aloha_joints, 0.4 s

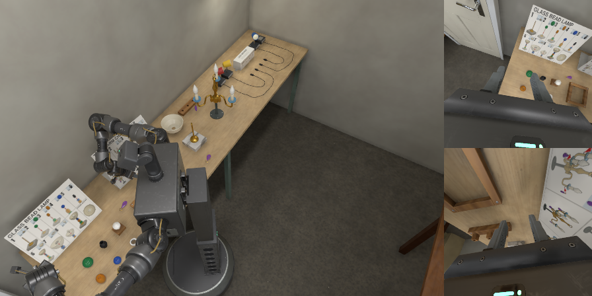R joints 88 33 -130 122 -75 -6 -56, 313 -342 133, -30 -31 -90, 80 -60 -6, 46. L joints 135 60 -122 119 -53 5 -59, 552 320 474, 52 -31 -79, -52 -86 0, 55. Torso joints 933. Base. Camera -222 700 1752, -2 -59 -80, -100 7 -4
[2.349, 1.040, -2.123, 2.073, -0.921, 0.087, -1.027, 0.50, 1.534, 0.572, -2.265, 2.122, -1.302, -0.101, -0.984, 0.41, 0.933, 0.000, 0.000, 0.000]

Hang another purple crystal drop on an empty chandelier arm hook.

[2.345, 1.042, -2.124, 2.073, -0.918, 0.085, -1.030, 0.50, 1.553, 0.277, -2.226, 1.964, -1.285, -0.001, -0.941, 0.41, 0.935, 0.000, 0.000, 0.000]
